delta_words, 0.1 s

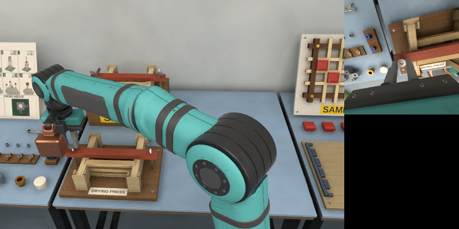R -330 680 711, 0 100 0, 100 0 -4, 23. Camera 802, -1 63 78, 100 2 0

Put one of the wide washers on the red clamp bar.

R down 16 close 10
